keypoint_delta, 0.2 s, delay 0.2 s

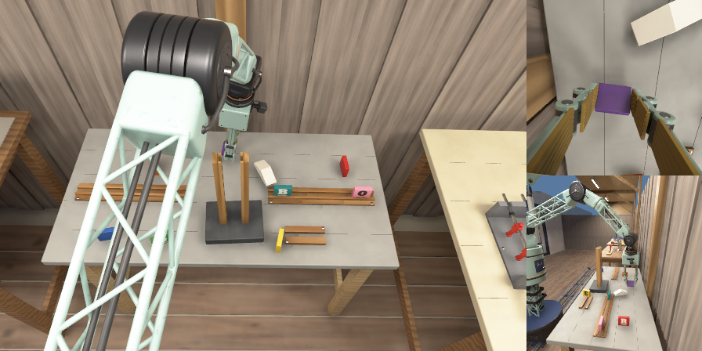R -71 954 772, -11 99 5, -11 4 -99, 55. Base. Camera 1017, 3 82 57, 100 -4 0

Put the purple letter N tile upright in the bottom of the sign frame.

R554509497417476496414471520 B500500500
